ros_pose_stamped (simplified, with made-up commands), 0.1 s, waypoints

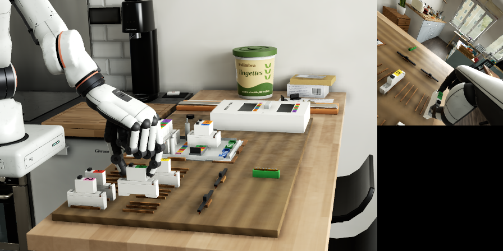R 603 -350 117, 1 1 -100, 100 -1 1, 23, tips 22 36 176, 22 96 178, 9 64 89, -14 61 79, -31 59 72. Base. Camera 1034 -1577 544, -24 94 -25, 97 24 -4
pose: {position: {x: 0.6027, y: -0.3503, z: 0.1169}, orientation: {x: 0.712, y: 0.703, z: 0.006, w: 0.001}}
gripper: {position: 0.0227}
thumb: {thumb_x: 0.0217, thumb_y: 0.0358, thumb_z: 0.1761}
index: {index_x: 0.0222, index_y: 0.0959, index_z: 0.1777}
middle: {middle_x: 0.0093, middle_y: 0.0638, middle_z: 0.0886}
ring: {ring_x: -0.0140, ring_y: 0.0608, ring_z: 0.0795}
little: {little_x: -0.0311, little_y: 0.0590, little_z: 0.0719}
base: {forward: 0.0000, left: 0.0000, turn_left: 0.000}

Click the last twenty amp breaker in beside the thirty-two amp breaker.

pose: {position: {x: 0.6045, y: -0.3272, z: 0.1565}, orientation: {x: 0.711, y: 0.703, z: 0.004, w: -0.001}}
gripper: {position: 0.0079}
thumb: {thumb_x: 0.0234, thumb_y: 0.0567, thumb_z: 0.1705}
index: {index_x: 0.0249, index_y: 0.0740, index_z: 0.1717}
middle: {middle_x: 0.0093, middle_y: 0.0630, middle_z: 0.0890}
ring: {ring_x: -0.0142, ring_y: 0.0611, ring_z: 0.0792}
little: {little_x: -0.0303, little_y: 0.0585, little_z: 0.0728}
base: {forward: 0.0000, left: -0.0002, turn_left: 0.000}
